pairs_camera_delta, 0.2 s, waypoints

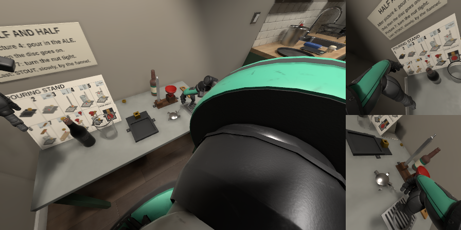R 95 -79 779, -4 66 75, -89 -37 28, 34, tips 15 22 125, 21 71 126, 4 69 125, -12 71 122, -28 77 109. L -484 8 360, -4 66 75, 77 50 -40, 96, tips 15 12 123, 21 -106 124, 4 -106 125, -13 -107 122, -28 -104 102. Base. Head -50 47. Camera 626, 4 -66 -75

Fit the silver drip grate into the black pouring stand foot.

R: position x=+39 y=-8 z=+36 rotation rx=+0.1 ry=-0.6 rz=-1.1 grip=+32 thumb thumb_x=+0 thumb_y=-18 thumb_z=+0 index index_x=+0 index_y=+18 index_z=+0 middle middle_x=+0 middle_y=+17 middle_z=+1 ring ring_x=+0 ring_y=+19 ring_z=+0 little little_x=+0 little_y=+13 little_z=-1 | L: position x=+1 y=+1 z=+1 rotation rx=+0.1 ry=+0.0 rz=+0.0 | head pan=+0.1 tilt=-0.1
